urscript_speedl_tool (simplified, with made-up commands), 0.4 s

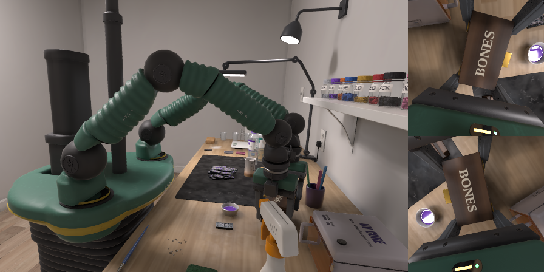R 209 368 637, 9 98 15, 85 0 -52, 72. L 272 370 740, -5 100 -8, -85 0 52, 72. Base. Camera 407, 0 20 98, 100 -2 0

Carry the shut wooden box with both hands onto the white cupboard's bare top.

right: speedl(in_tool([-0.013, -0.073, -0.131, 0.03, 0.00, -0.21]), a=5)
right: rq_move(112)
left: speedl(in_tool([0.049, 0.099, -0.123, 0.03, 0.00, -0.21]), a=5)
left: rq_move(112)
set_base([0.000, 0.000, 0.000])
